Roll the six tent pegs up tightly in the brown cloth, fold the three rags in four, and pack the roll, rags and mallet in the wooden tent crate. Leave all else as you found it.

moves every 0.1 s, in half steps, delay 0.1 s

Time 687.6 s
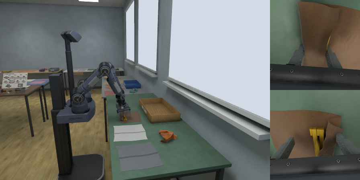C514 R477663622516597518404519482100e439539582 L467670653508599486598494519048e430549695

R506490501
R506492501
R508494501
R510496502
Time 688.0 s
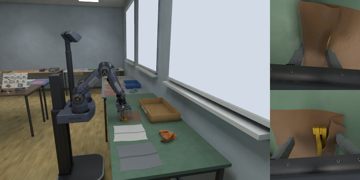C514 R479661623516597518404520482100e439539581 L467670653508599486598494519048e430549695

R510498502
R510500502
R510500502
R508498501
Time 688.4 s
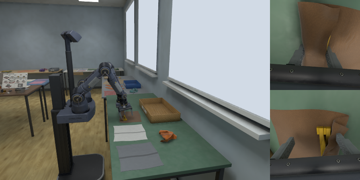C514 R481661623516597518404519482100e440540580 L467670653508599486598494519048e430549695

R508498501
R510498502
R510498500
R510498500
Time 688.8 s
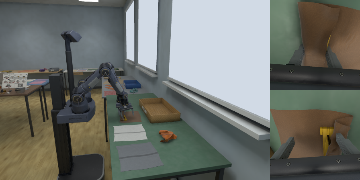C514 R484661623516597518404519482100e441541580 L467670653508599486598494519048e430549695

R508498501
hold
hold
R498500500
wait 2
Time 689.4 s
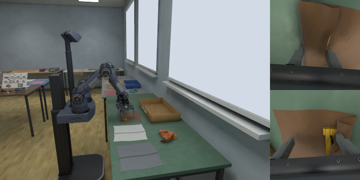C514 R485661623516597518404520482100e441542579 L467670653508599486598494519048e430549695

hold
R502498500
R506498501
R510500502
R510500502
